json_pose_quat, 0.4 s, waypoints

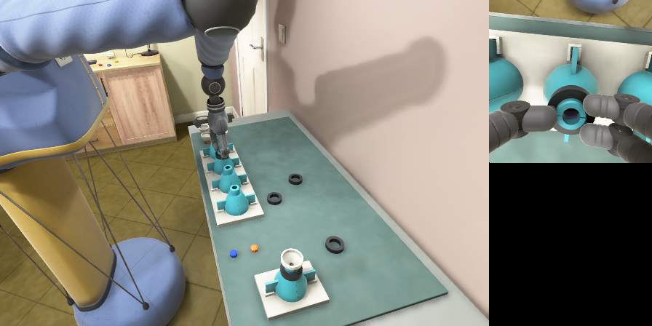R 571 -70 100, 0 0 -100, -13 99 0, 22, tips 0 -24 155, 15 21 156, -15 20 156. Base. Camera 551 -953 668, 9 81 -58, 99 -16 -6
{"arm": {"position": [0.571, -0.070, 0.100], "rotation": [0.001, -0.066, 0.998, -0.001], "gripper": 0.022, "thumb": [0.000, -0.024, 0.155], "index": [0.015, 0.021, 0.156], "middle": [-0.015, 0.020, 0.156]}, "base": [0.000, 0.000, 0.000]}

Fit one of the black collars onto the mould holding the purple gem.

{"arm": {"position": [0.571, -0.069, 0.090], "rotation": [0.000, -0.066, 0.998, -0.001], "gripper": 0.020, "thumb": [0.000, -0.022, 0.157], "index": [0.015, 0.021, 0.158], "middle": [-0.015, 0.021, 0.158]}}
